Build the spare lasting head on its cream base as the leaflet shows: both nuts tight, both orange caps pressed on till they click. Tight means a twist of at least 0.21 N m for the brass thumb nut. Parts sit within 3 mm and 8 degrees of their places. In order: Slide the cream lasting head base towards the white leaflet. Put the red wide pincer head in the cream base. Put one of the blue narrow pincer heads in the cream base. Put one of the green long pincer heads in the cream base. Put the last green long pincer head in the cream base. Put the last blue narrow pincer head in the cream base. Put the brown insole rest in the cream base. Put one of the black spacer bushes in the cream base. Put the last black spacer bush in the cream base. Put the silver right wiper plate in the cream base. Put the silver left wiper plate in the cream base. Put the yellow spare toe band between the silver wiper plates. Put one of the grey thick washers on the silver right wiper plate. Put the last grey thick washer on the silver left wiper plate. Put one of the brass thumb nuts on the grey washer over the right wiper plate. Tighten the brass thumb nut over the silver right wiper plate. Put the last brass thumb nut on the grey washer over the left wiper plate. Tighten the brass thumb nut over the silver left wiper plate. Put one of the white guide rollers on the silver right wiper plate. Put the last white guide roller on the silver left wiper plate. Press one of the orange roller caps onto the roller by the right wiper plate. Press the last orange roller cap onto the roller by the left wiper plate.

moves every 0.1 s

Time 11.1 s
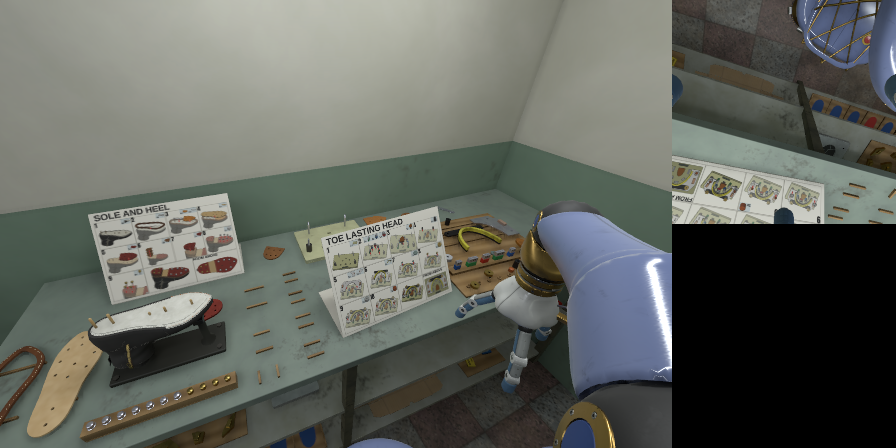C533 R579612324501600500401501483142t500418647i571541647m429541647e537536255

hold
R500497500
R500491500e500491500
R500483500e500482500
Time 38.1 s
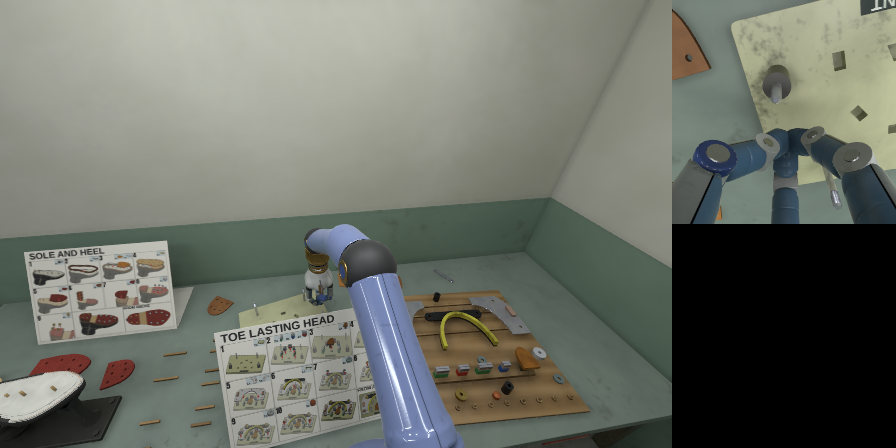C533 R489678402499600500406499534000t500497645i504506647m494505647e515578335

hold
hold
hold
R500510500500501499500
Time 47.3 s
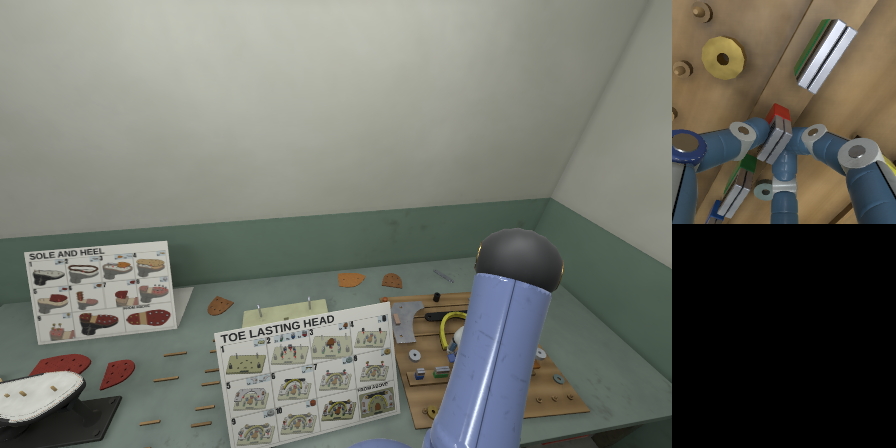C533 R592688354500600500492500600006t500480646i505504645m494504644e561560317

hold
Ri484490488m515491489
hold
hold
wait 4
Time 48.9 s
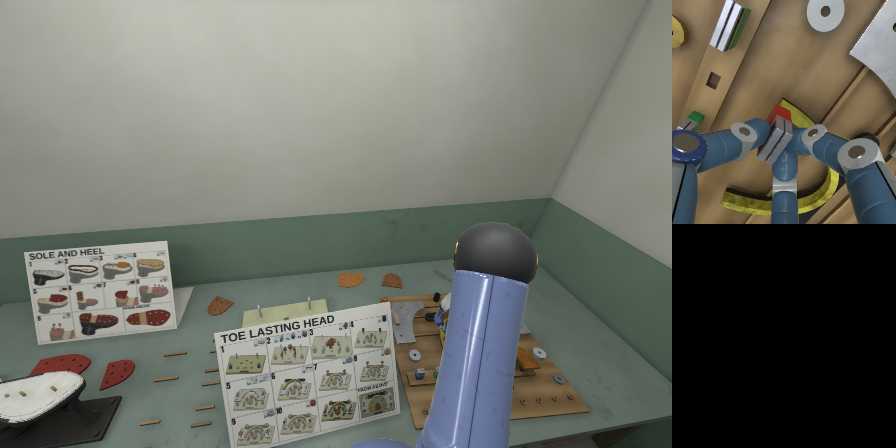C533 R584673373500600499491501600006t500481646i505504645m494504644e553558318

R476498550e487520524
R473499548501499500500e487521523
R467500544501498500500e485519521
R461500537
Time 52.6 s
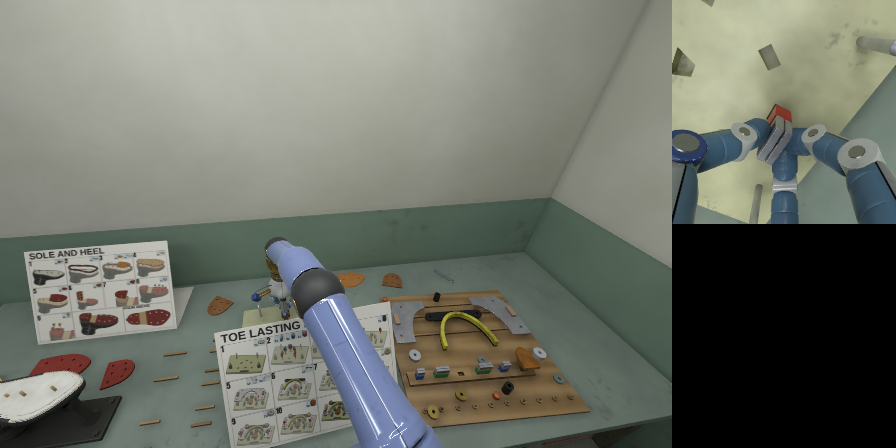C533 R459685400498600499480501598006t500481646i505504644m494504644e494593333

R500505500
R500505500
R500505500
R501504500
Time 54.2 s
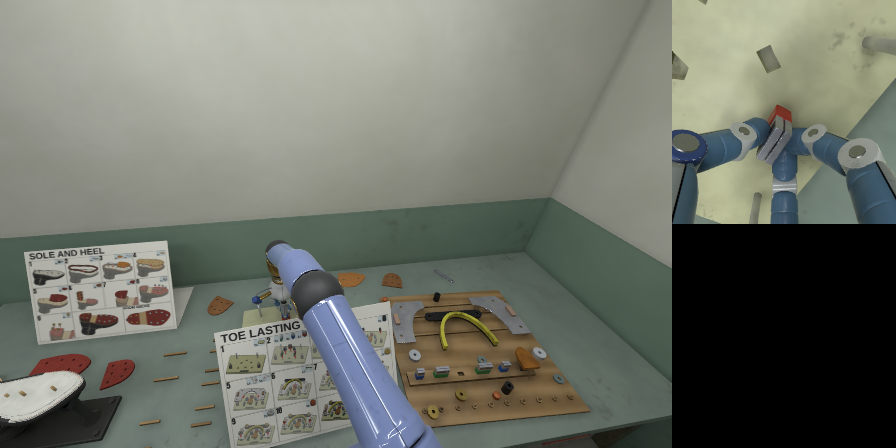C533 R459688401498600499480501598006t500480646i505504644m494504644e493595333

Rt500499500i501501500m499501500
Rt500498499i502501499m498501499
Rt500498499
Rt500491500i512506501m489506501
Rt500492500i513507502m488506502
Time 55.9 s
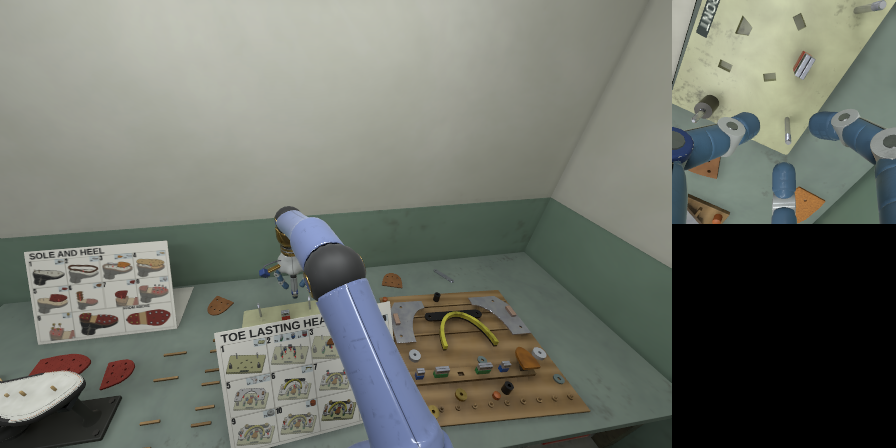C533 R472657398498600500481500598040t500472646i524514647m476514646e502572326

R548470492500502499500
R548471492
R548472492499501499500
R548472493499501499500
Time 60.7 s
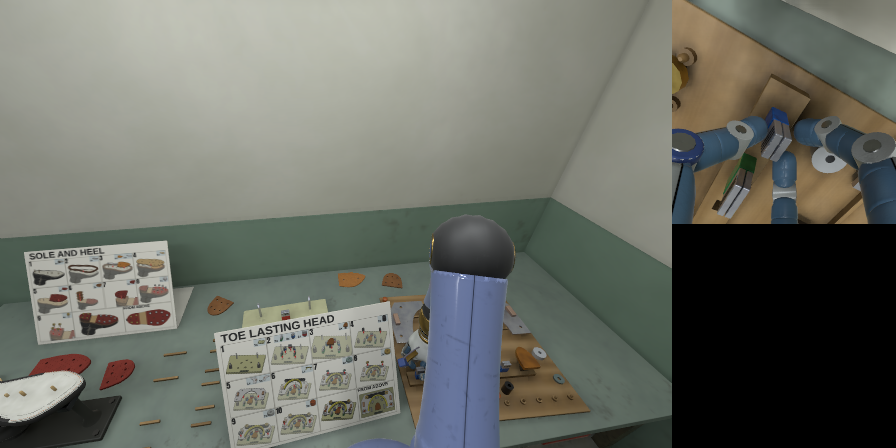C533 R561688352500600500491500600020t500478646i514508647m487508646e543554316

Ri495497500m504497500
Ri496497500m504498500
Rt500504499i495497498m504498498
Rt500502500i498499500m502499500
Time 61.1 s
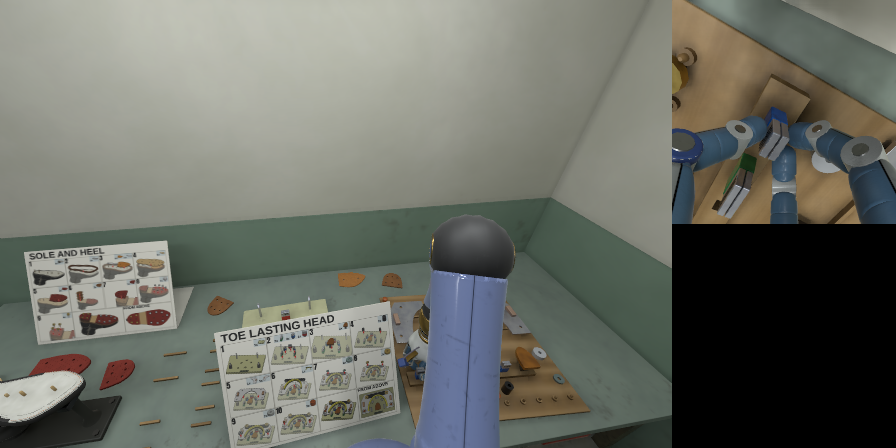C533 R561688352500600500491500600014t500478646i509505647m490506647e543554316

Rt500501500i499499500
Rt500506497i492495495m507495496
Rt500512494i485490489m515491490
Rt500516492i481488486m518489486
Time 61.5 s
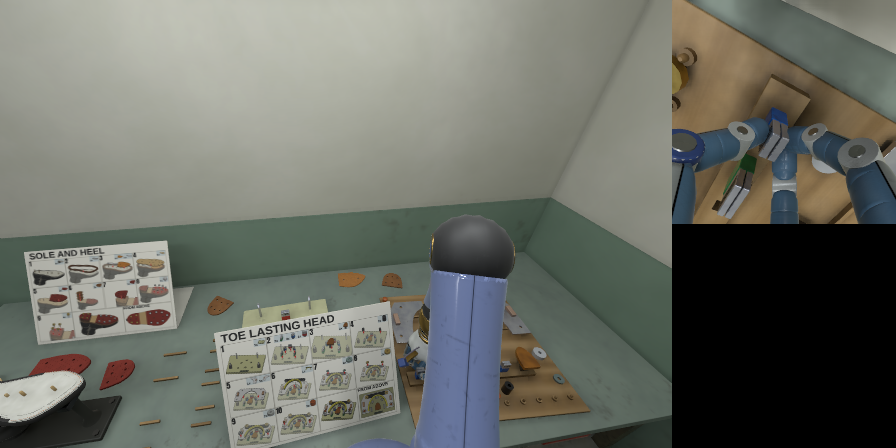C533 R561688352500600500491500600007t500480646i506504645m494504645e543554316

Rt500515493i484490488m517490488
Ri483490488
hold
hold
R500490500
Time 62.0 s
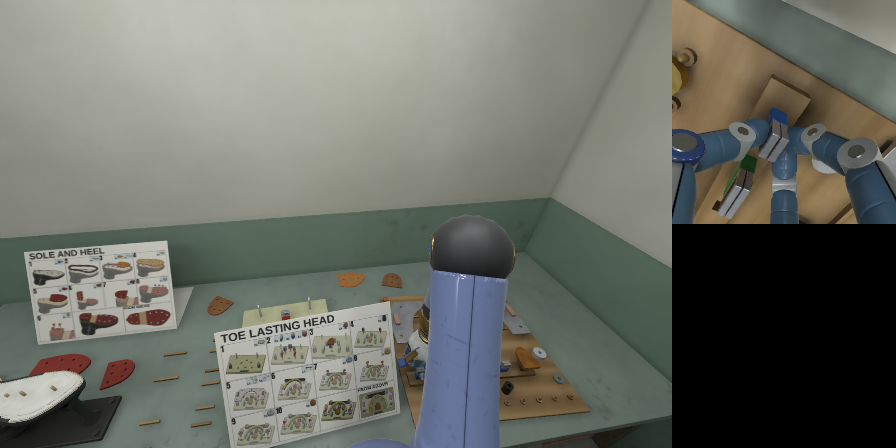C533 R561687352500600500491500600006t500480646i505503645m494504645e543554316

R500480500
R500470500
R500463501
R498454504
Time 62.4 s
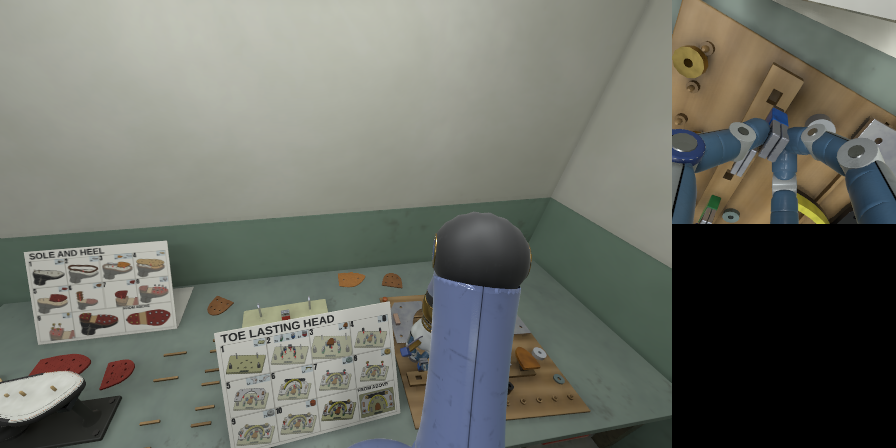C533 R561676352500600501491499600006t500480646i505504645m494504645e541548307

R496448509499502500500
R494447517499503500500
R493449524499504500500
R491450528499505500500
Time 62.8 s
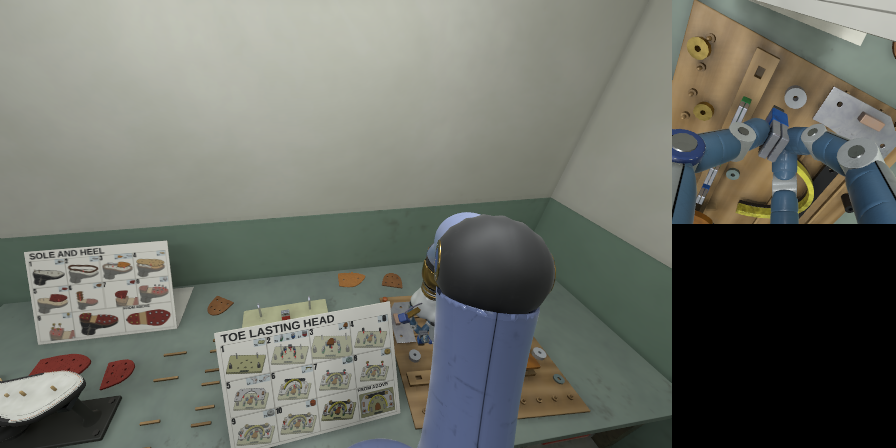C533 R558652359500600500496500600006t500480646i505504645m494504645e537542297

R489451530499506500500
R487453532500506500500
R484456533500507500500
R477459534500508500500
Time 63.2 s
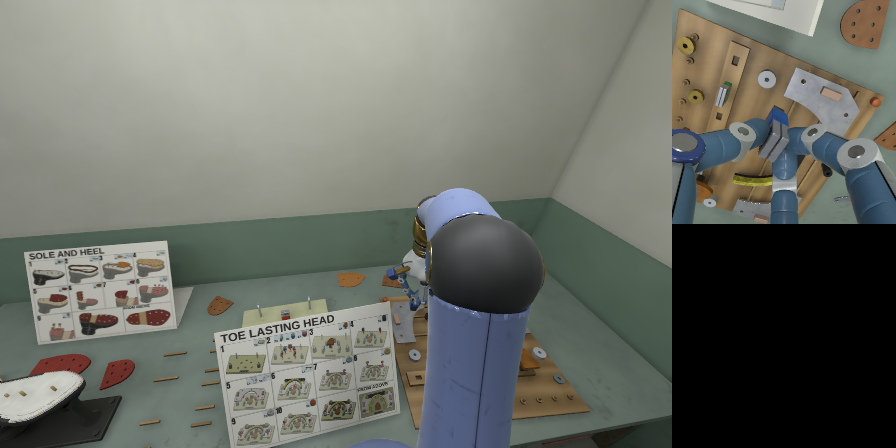C533 R553633372501600500506500600006t500480646i505504645m494504645e535542297

R470466534499510501500e487508518
R461478532500512501500
R454491529500513500500
R449504523500513500500
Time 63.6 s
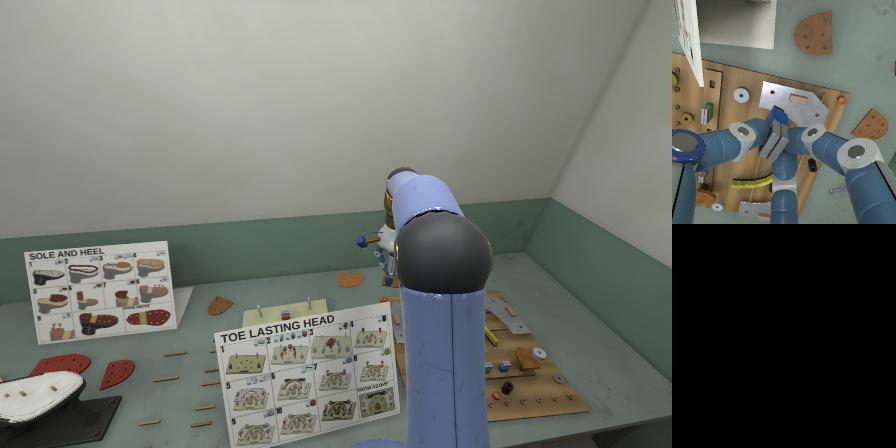C533 R539625383500600499520501598006t500480646i505504645m494504645e529546304

R448515517500513500500
R449523512500513500500
R452528509500512500500
R452531507500511501500
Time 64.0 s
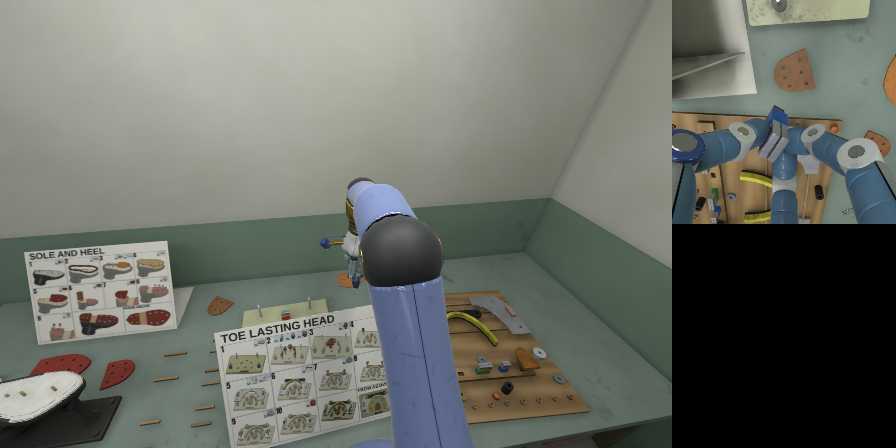C533 R515636389500600499540501592006t500480646i505504645m494504645e520551311

R453531507500511501500
R453531506500511501500
R453532506500511500500
R452532506501511500500
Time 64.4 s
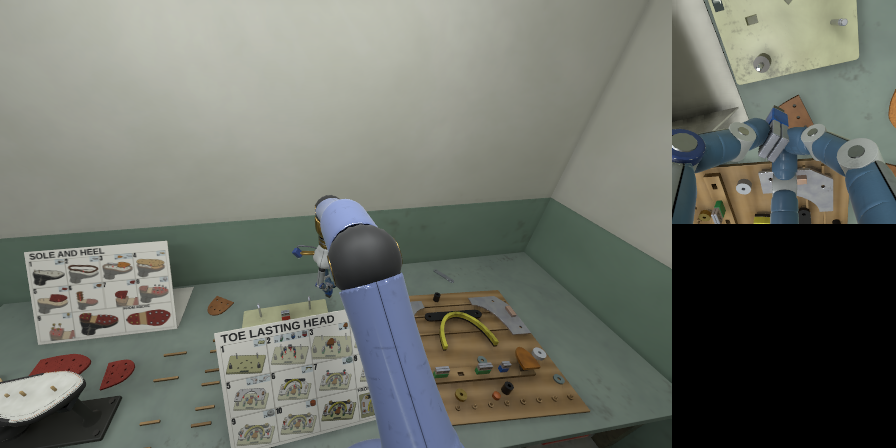C533 R495649392500600498554502584006t500480646i505504645m494504645e511559317

R453532506501511500500
R455532505500510501500
R458534505500510501500
R467536504501508501500
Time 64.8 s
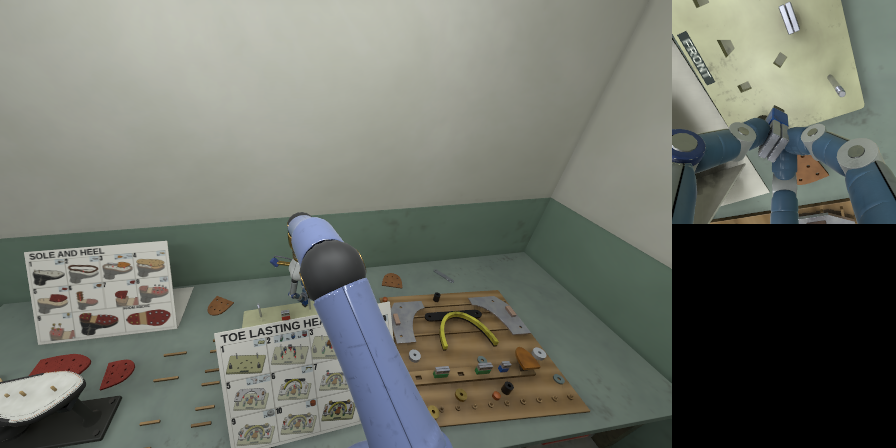C533 R477663394499600498566502575006t500480646i505504645m494504645e501569322

R476538503501506501500
R487537502
R494535502500501500500
R498530501
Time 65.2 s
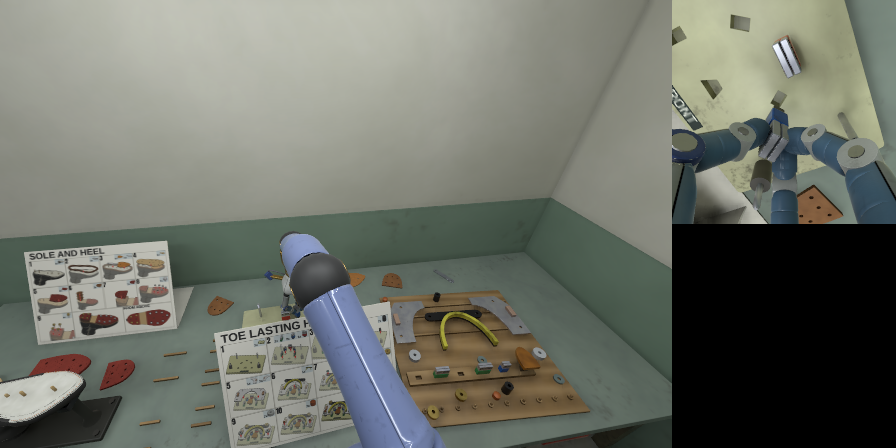C533 R472678395499600498569502573006t500480646i505504645m494504645e495579326

R500524500
R501513499501500501500
hold
R500499500
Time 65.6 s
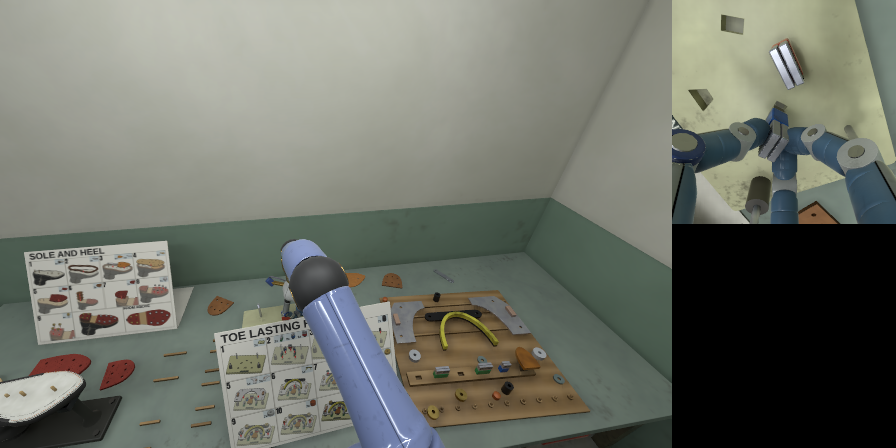C533 R472683395499600498569502573006t500480646i505504645m494504645e495582328

hold
hold
R501501500502500499500
R501502499503501499500
R501503499503501499500
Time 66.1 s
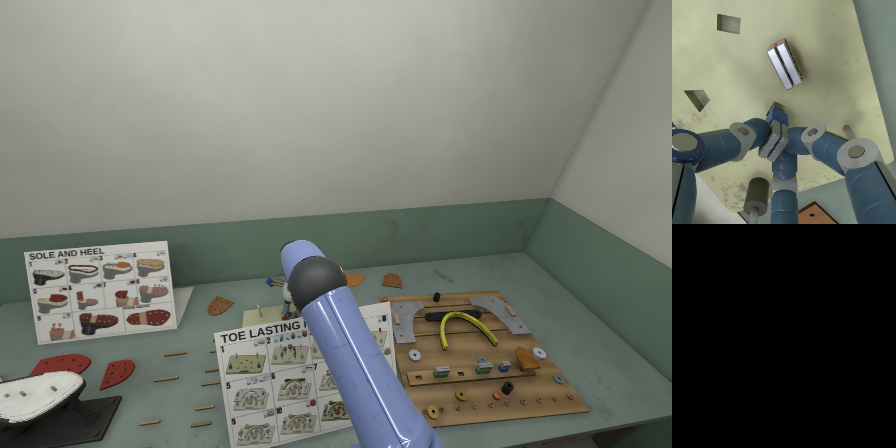C533 R472684395499600501569500572006t500480646i505504645m494504645e494581327

R500502499503500499500
R500503499
R500504499
R501505500
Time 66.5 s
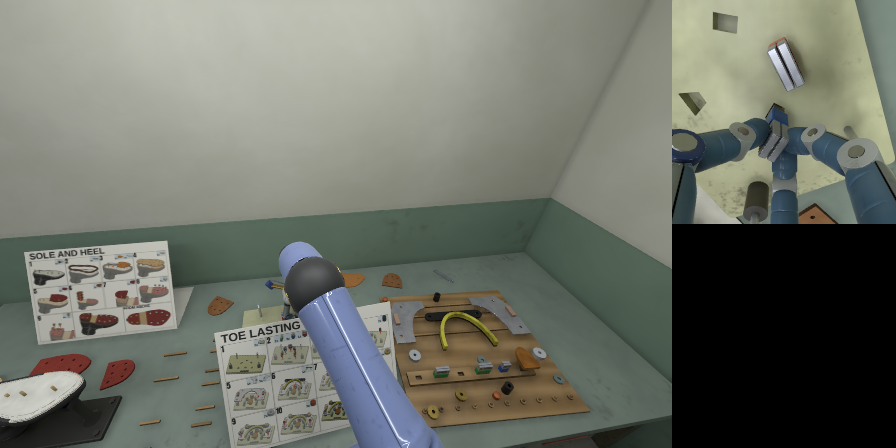C533 R472685395500600503569497572006t500480646i505504645m494504645e493581326

R500505500
R500504500
R500504500
R500505500
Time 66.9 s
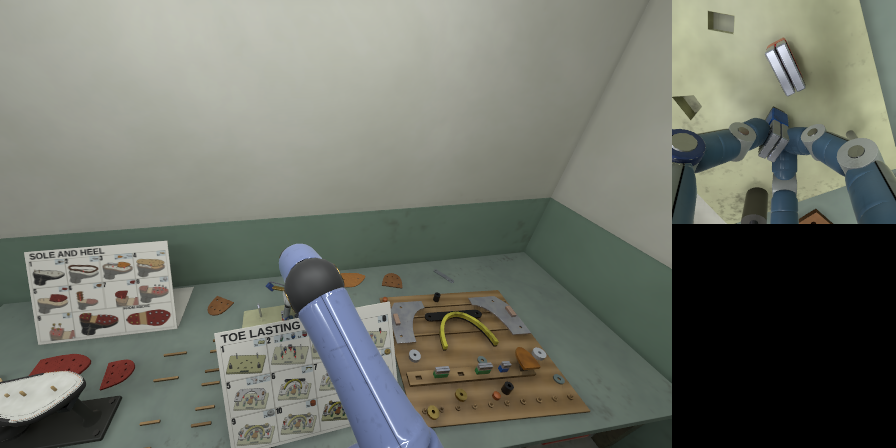C533 R472687395500600503569497572006t500480646i505504645m494504645e493582327

R500504500
R500502500
hold
R500500500
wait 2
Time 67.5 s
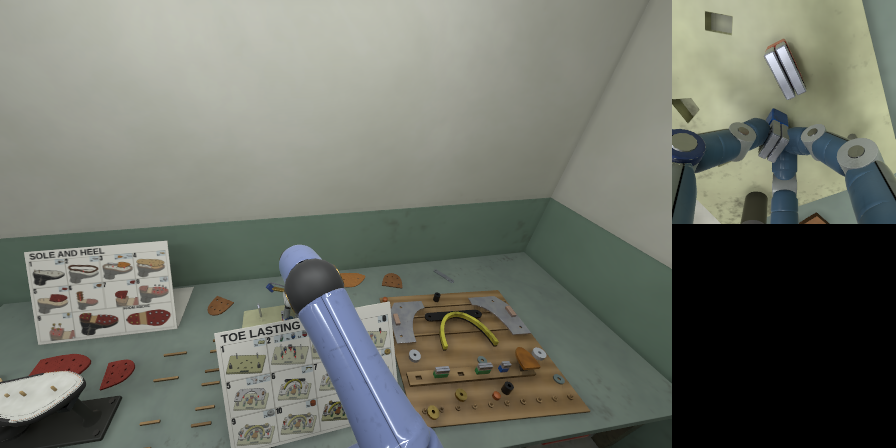C533 R472688395500600503569497572006t500480646i505504645m495504644e493582327

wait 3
Rt500513494i485491489m515491490
Rt500506498i493496496m507496496
Rt500499500i500500501m499500500
Rt500499500i501501500
Rt500499500i501501500m499501500
Rt500498499i502501499m499501499
Rt500496500i503501500m497502500
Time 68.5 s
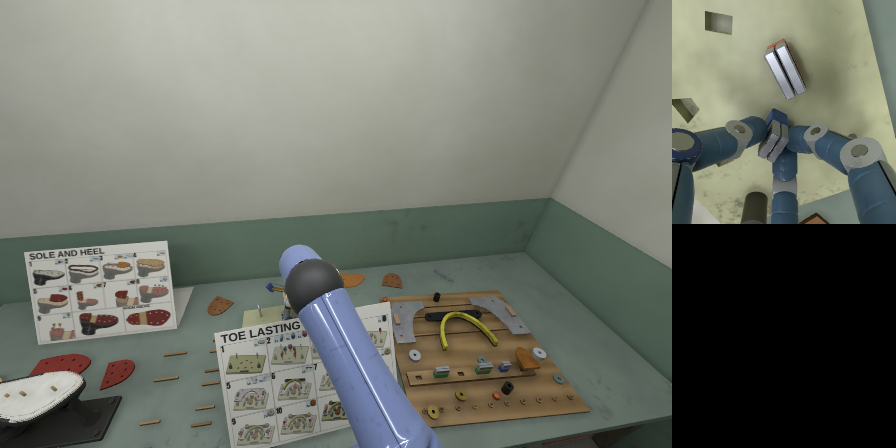C533 R472688395500600503569497572011t500478646i507505645m492505645e493582327

Rt500490500i513507501m487507501
Rt500493501i513507501
Rt500497501i511506501m489506501
Rt500502501i506503501
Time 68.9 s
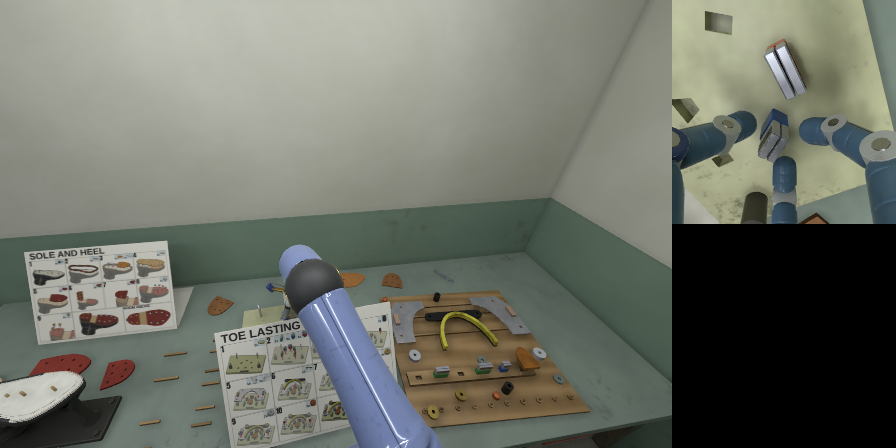C533 R472688395500600503569497572034t500470646i519511646m481512646e493582327

R500493500t500504500
R501485500
R507477501500499500500
R515472503500497500500t500499500i502501500m498501500
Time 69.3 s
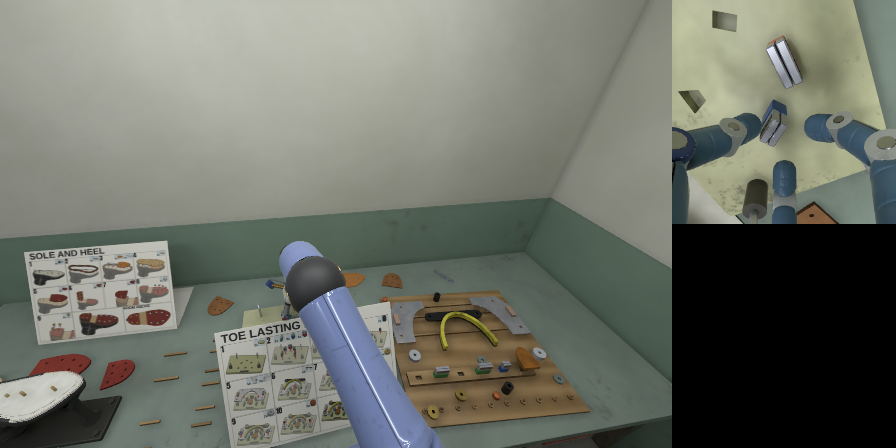C533 R473683395500600504569497572035t500473646i521513647m478513646e494579326

R529474506500495500500i503501500m497501500
R542480509499493500500
R551487511499491500500
R553492512499490499500
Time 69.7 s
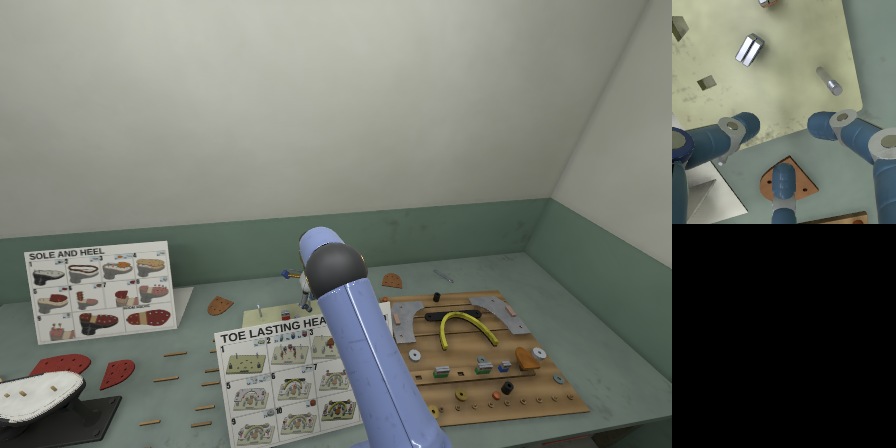C533 R488674398500600503562498579040t500472647i524514647m476514646e503573326

R554496512500490499500
R554499512500490500500
R554500512499490500500
R553499512499490500500
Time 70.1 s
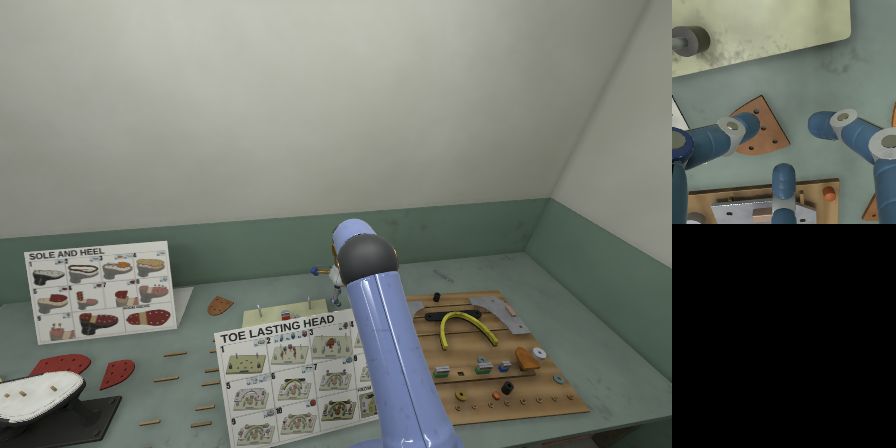C533 R511673404500600502549498587040t500472647i524514647m475514646e515572330

R553500511500491500500
R554500512500491500500
R554500511500490499500
R553500511500490499500
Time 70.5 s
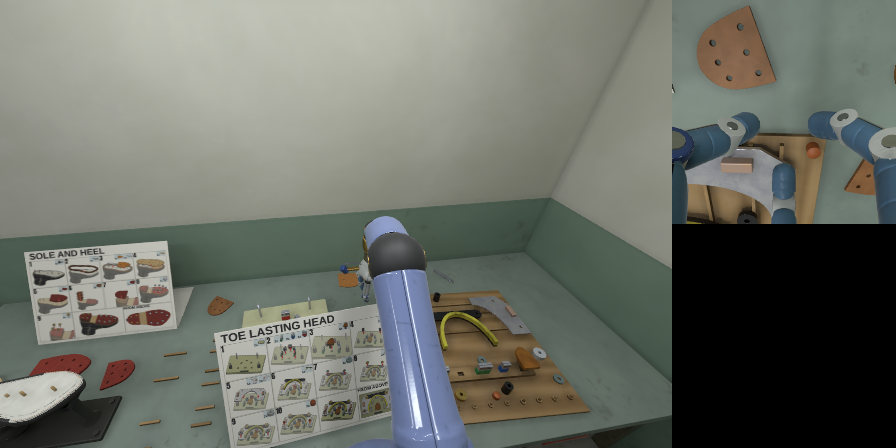C533 R530673408499600502538499592040t500472647i524514647m475514646e527574334

R553500507500490500500
R555500502500489500500
R554499494500489500500
R551499486500489500500
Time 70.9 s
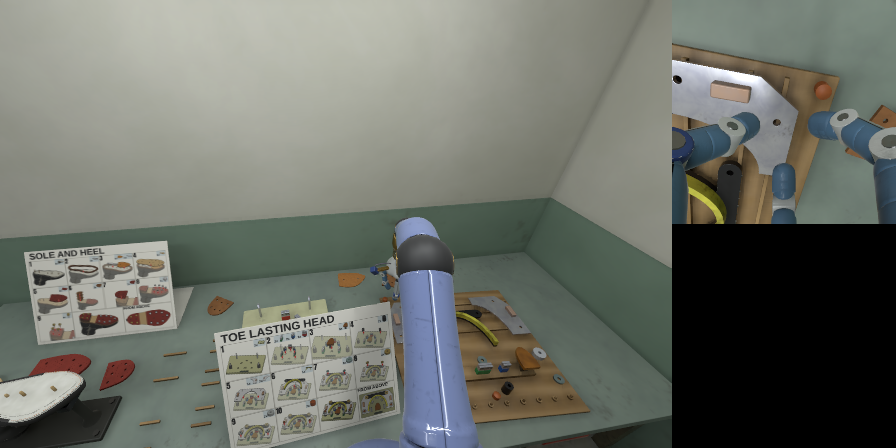C533 R556673409499600501522499598040t500472647i524514647m475514646e540577336

R544500475500489499500
R537500464500490499500
R528499454500491499500
R519499449499492500500
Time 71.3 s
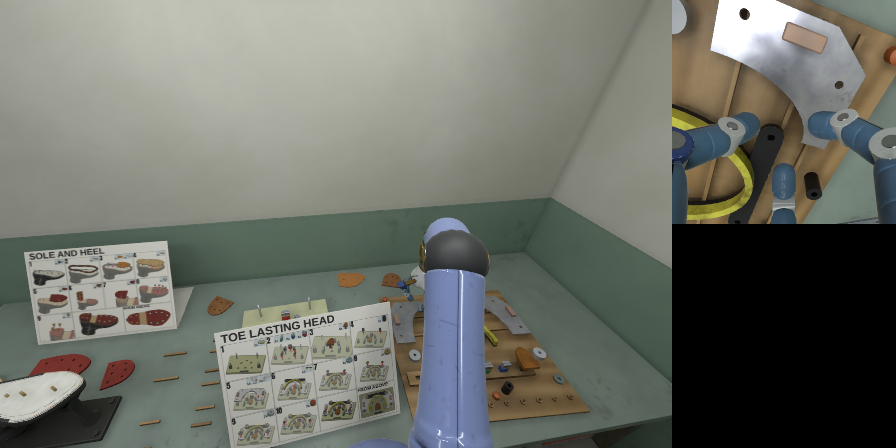C533 R572673395500600502507498600040t500472647i524514647m475514646e548568329

R511499447499493500500
R506500447499495500500
R503501448499495500500
R503502450499496500500
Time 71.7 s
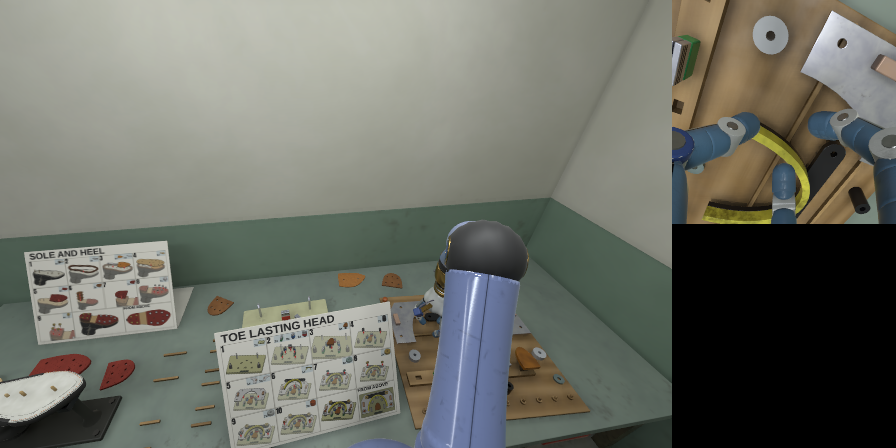C533 R575674374500600502498498600040t500472647i524514647m475514646e551557317

R503504454499496500500
R503507457499496500500
R502510466499497500500
R501512477499498500500
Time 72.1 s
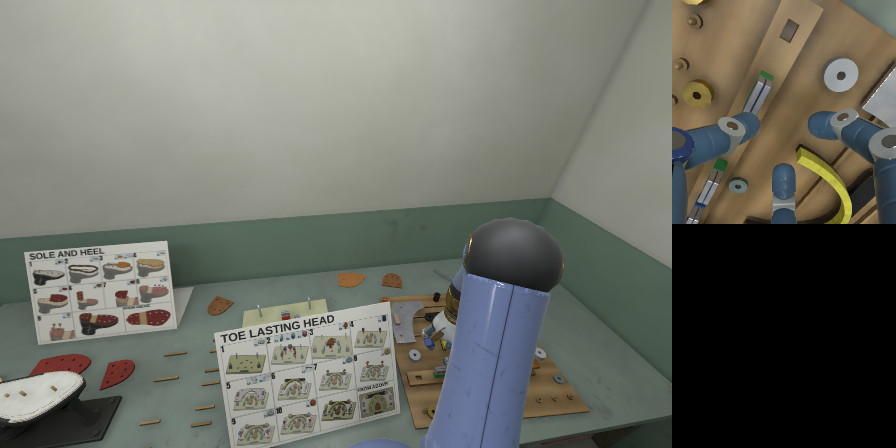C533 R576676356500600502492498600040t500472647i524514647m475514646e552551309

R501510488
hold
R500501499
hold
hold
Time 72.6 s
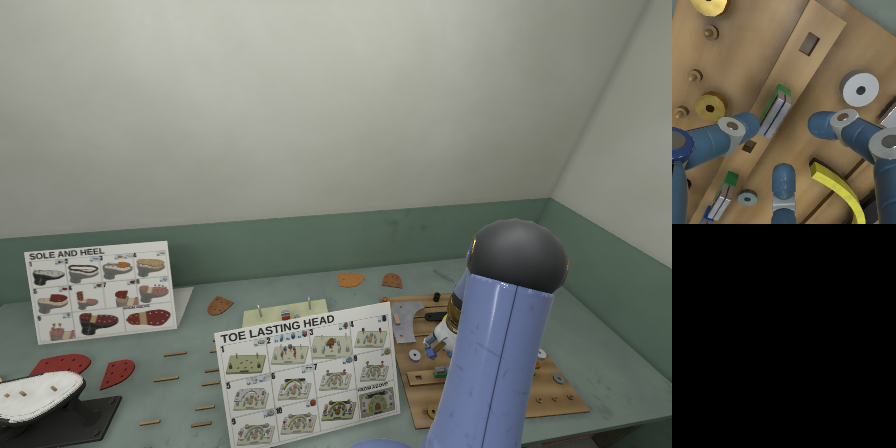C533 R577679353500600501492499600040t500472647i524514647m475514646e553551309

hold
R500508500
R500517500499500500500
R500521500
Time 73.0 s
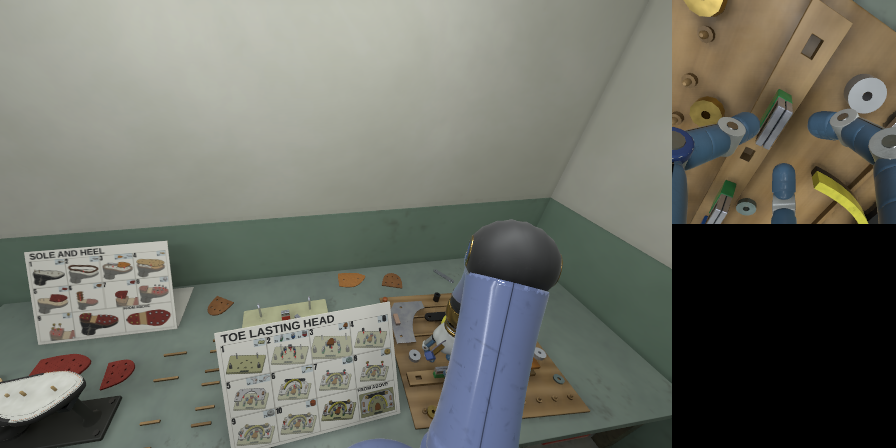C533 R577684353500600500492500600040t500472647i524514647m475514646e554553312

R500518500
R500511500
hold
hold
Rt500503500i497499500m502499500
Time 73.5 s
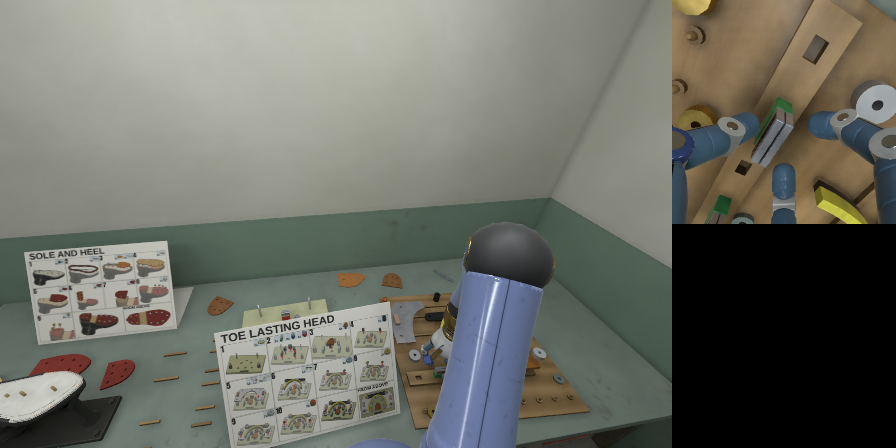C533 R577688353500600500492500600040t500472647i524514647m475514646e555556315

Rt500505500i495498500m504498500
Rt500505500i495497500
Rt500505500i495497500m504498500
Rt500505500i495497500m504498500
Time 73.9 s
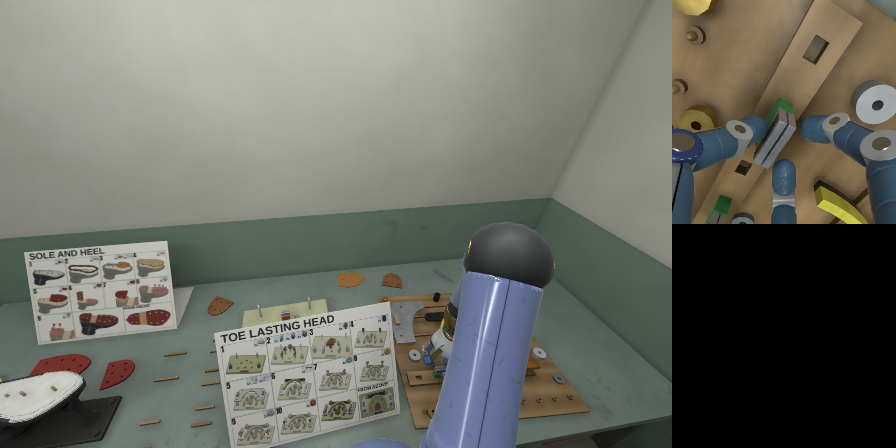C533 R577688353500600500492500600029t500478647i519511647m480512646e555556315

Rt500505500i495497500
Rt500499500i495497500m504498501
Rt500498500i495497500m504498501
Ri495497500m504497500
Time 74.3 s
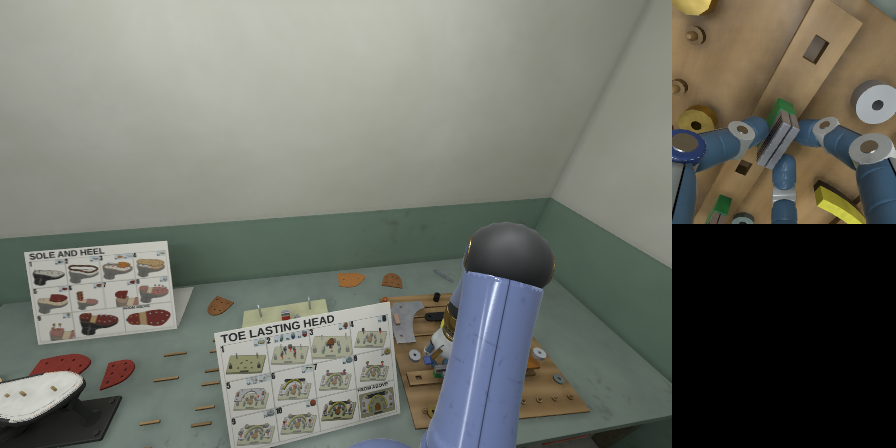C533 R577688353500600500492500600021t500479647i513508647m484510647e555556315

Ri495497500m505497500
Rm505497500
Rm505497500
Rt500502500i497499499m502499499
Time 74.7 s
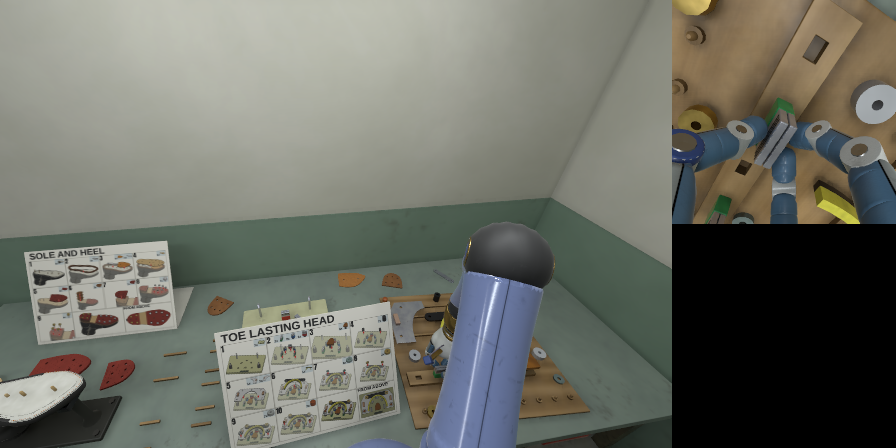C533 R577688353500600500492500600014t500478647i509505647m489506647e555556315

Rt500509497i490494494m509495495
Rt500515494i483490489m515491490
Rt500517491i481488486m518489487
Ri484489488
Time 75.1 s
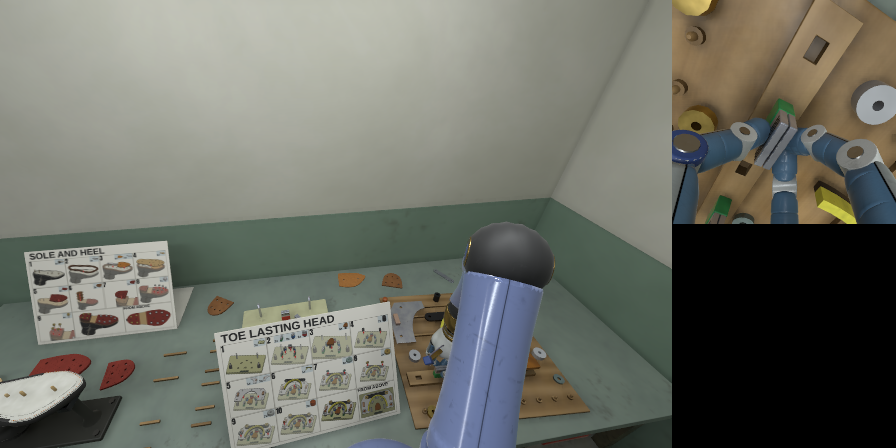C533 R577688353500600500492500600006t500481646i505504645m493504644e555556315

R500499500t500517492i484489488
hold
R500498500
R500491500
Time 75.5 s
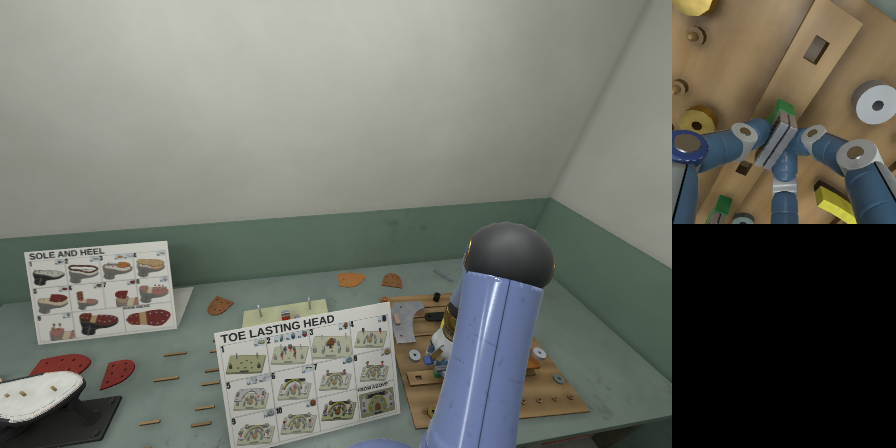C533 R577687353500600500492500600006t500481646i505504645m494504644e555556315

R500481501
R498472503500501500500t500516492i483489487
R496465506500502500500
R493458512500504500500
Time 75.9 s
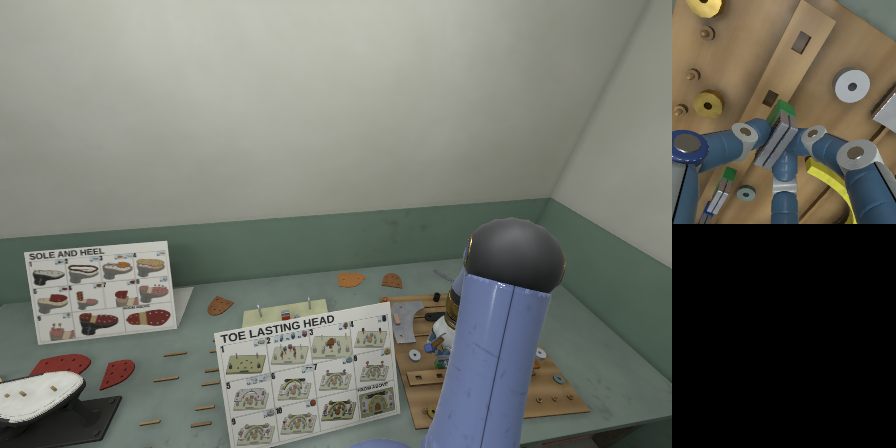C533 R576675355500600500494500600006t500481646i504504645m493505644e552551309

R490453517500506500500
R487451522499507500500
R486452525499508500500
R485452527500509500500
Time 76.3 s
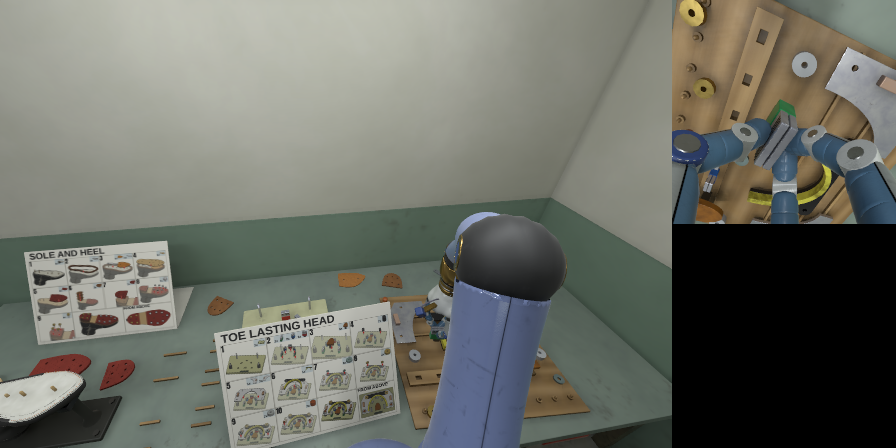C533 R571657362500600500503500600006t500481646i504504645m493505644e545546303

R484453527500509500500
R481456527500510500500
R476460527499512501500
R467467526499516501500
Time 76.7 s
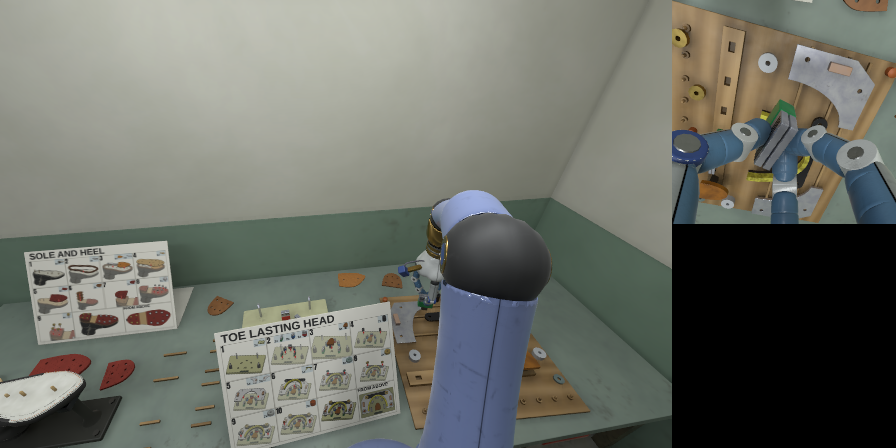C533 R561637375500600499521501598006t500481646i504504645m493505644e541545302

R458477523500519500500
R451491518500521500500
R449504512500521500500
R449515507500521500500
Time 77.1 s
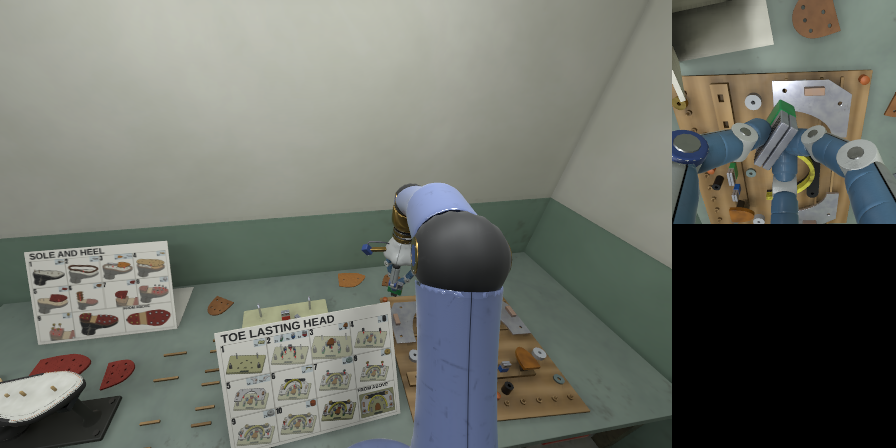C533 R541635382500600499549501587006t500481646i504504645m493505644e534546305

R449522503500520500500
R451526500500519501500
R453528498500518501500
R454529497500518501500
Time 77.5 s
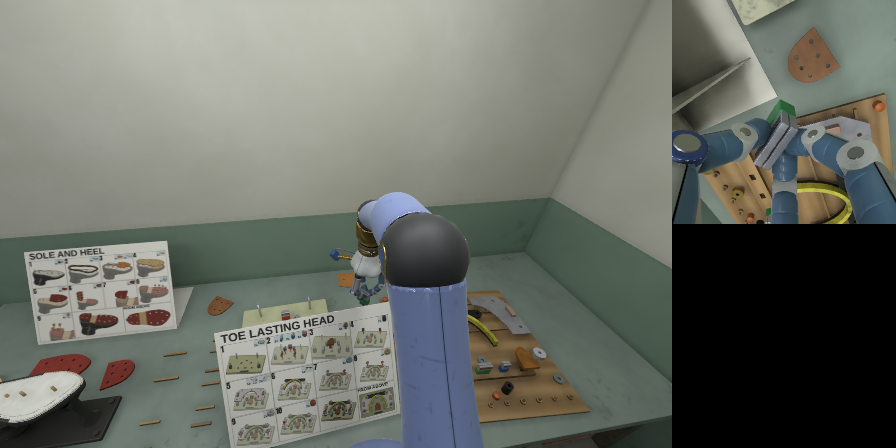C533 R521646382499600499570501571006t500481646i504504645m494504644e526549308

R454530497500518500500
R454530498500518500500
R455530498500518501500
R457530497500517501500
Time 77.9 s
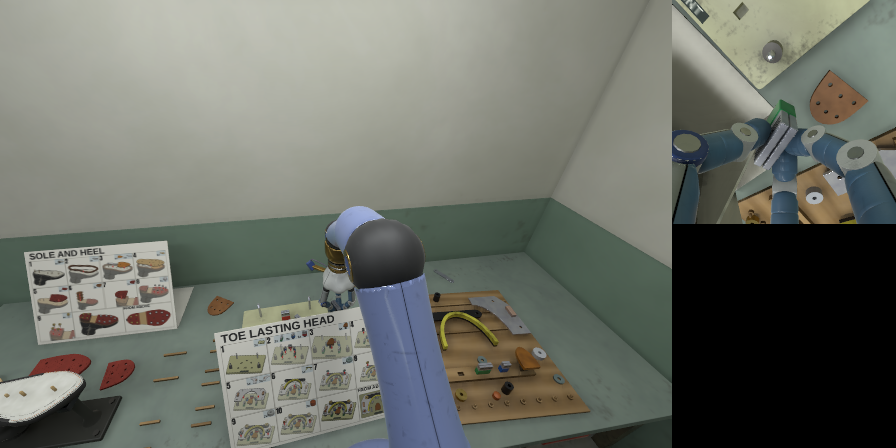C533 R501659381499600499587502550006t500481646i504505645m494504644e516554313

R459530497500516500500
R462529498500515500500
R464530498501514501500
R470530499501511501500
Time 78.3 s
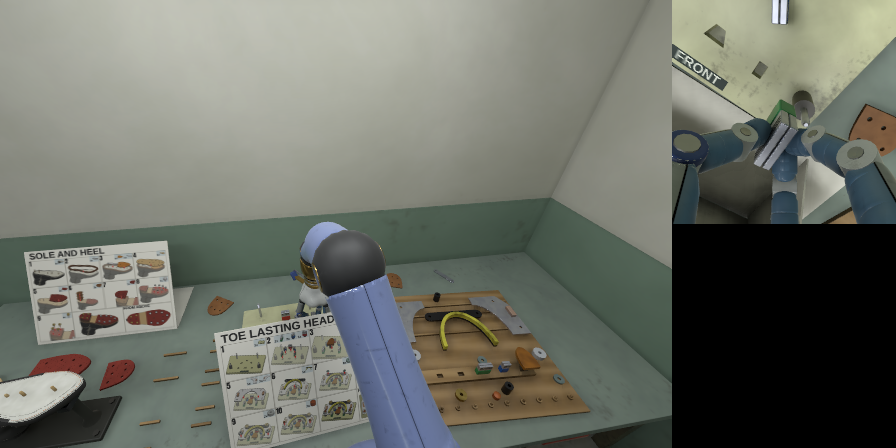C533 R486672380498600499595502531006t500481646i504505645m494504644e506561317

R475531499501509501500
R483527499500507500500
R491521499500504500500
R497512499
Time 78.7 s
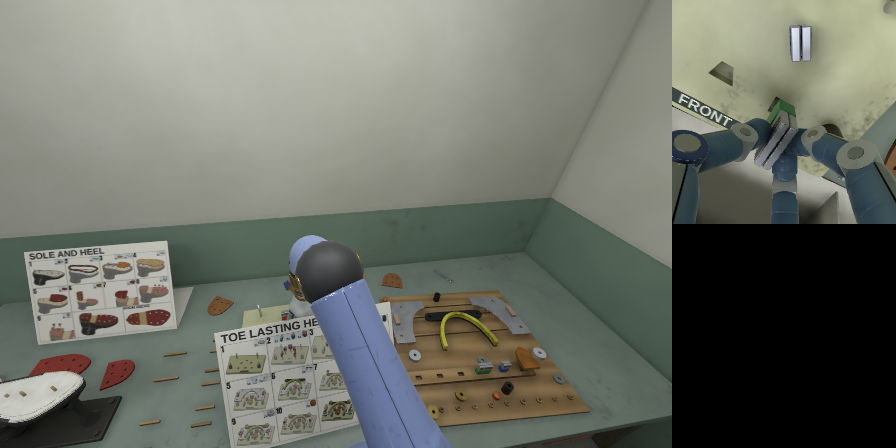C533 R479683380499600499597502523006t500481646i504505645m494504644e499568320

R499504500
hold
hold
hold
R500501499502500499500
